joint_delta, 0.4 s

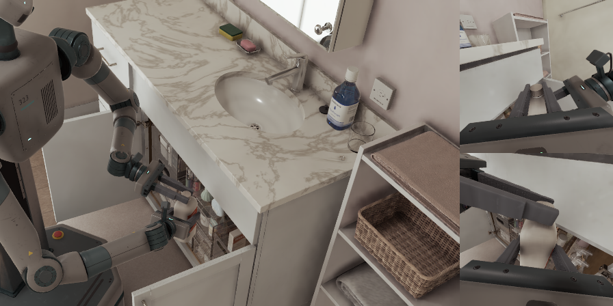R joints 30 12 -59 82 -99 42 -59, 511 191 542, 3 90 -43, 100 -3 0, 67. L joints 4 37 -59 126 -54 -68 -99, 515 177 638, 98 2 -19, 2 -100 0, 30. Torso joints 684. Camera 1013 -1008 1950, -22 72 -65, 93 36 8

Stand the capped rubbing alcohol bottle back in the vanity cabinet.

R500501501501501501501496 L499500500501499500500492 T458
